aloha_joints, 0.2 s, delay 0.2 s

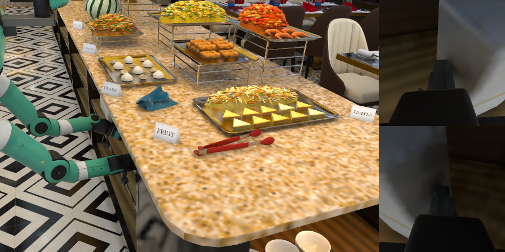R joints -21 30 48 50 -12 -41, 570 62 546, 80 48 -35, 44 -88 -20, 0. L joints 15 22 63 61 -40 -61, 569 208 547, 85 -36 -38, -33 -93 14, 0. Torso joints 126. Base. Camera 159 -1167 1359, 37 81 -45, 92 -39 5
[0.259, 0.379, 1.106, 1.060, -0.706, -1.066, 0.00, -0.366, 0.517, 0.832, 0.873, -0.217, -0.709, 0.00, 0.126, 0.000, 0.000, 0.000]

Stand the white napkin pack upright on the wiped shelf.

[0.317, 0.257, 1.299, 0.996, -0.758, -0.996, 0.19, -0.347, 0.317, 1.191, 0.469, -0.351, -0.311, 0.19, 0.126, 0.000, 0.000, 0.000]
